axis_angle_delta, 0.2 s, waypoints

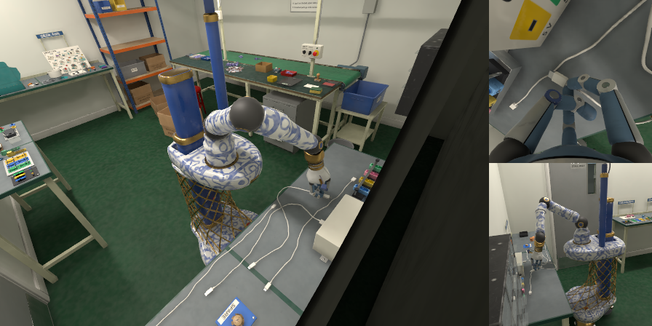R 492 166 41, 27 7 -96, -94 -21 -27, 12, tips 0 29 102, 7 -1 138, -7 -1 137. Base. Camera 724 -496 759, -56 54 -63, 73 68 -7

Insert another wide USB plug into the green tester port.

position: 1.0 -4.5 0.3; rotation: -0.08 0.06 -0.99 8.2; gripper: 1.2; thumb: 0.0 0.0 0.0; index: -0.9 0.1 -0.3; middle: 1.6 -0.3 -1.1
base: 0.0 0.0 0.0
